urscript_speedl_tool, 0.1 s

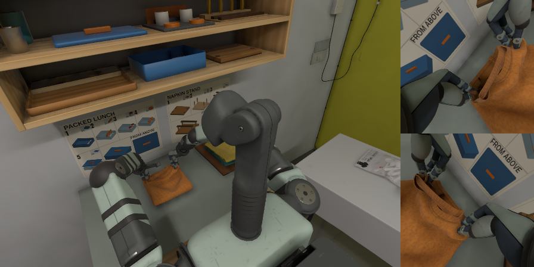R -175 744 832, -8 99 -13, -68 4 73, 1, tips 12 31 106, 17 44 106, 4 45 105, -11 39 102. L -296 744 761, 14 99 2, 37 -3 -93, 0, tips 7 -36 103, 16 -45 106, 3 -49 104, -11 -40 102. Base. Camera 800, -3 55 83, 100 6 0

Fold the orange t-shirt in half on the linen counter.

speedl(in_tool([-0.009, 0.028, 0.029, 0.00, 0.00, 0.00]), a=5) # right
rq_move(255) # right
set_thumb([0.000, 0.000, 0.000]) # right
set_index([0.000, 0.000, 0.000]) # right
set_middle([0.000, 0.000, 0.000]) # right
set_ring([0.000, 0.000, 0.000]) # right
speedl(in_tool([-0.009, -0.025, 0.026, -0.01, 0.00, -0.08]), a=5) # left
rq_move(255) # left
set_thumb([0.000, 0.000, 0.000]) # left
set_index([0.000, 0.000, 0.000]) # left
set_middle([0.000, 0.000, 0.000]) # left
set_ring([0.000, 0.000, 0.000]) # left
set_base([0.000, 0.000, 0.00])
